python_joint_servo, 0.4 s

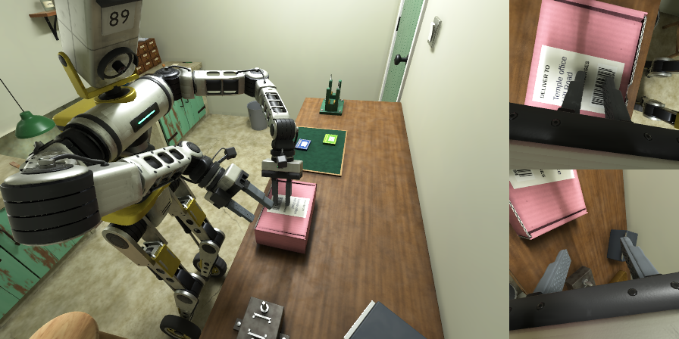R joints 114 35 -122 135 -138 78 24, 445 -122 176, 76 -2 -65, 65 -2 76, 70. L joints 82 29 -93 92 94 -58 -33, 473 8 82, 5 -46 -89, -100 3 -7, 26. Torso joints 448. Camera 595 -511 639, -27 73 -63, 96 28 -9
right.servo_j([1.996, 0.606, -2.127, 2.359, -2.417, 1.356, 0.418])
right.gripper.move(0.070)
left.servo_j([1.427, 0.508, -1.619, 1.602, 1.634, -1.013, -0.581])
left.gripper.move(0.026)
torso.move(0.448)

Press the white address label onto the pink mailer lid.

right.servo_j([1.984, 0.600, -2.134, 2.356, -2.433, 1.358, 0.427])
left.servo_j([1.493, 0.605, -1.588, 1.670, 1.706, -1.080, -0.610])
torso.move(0.452)
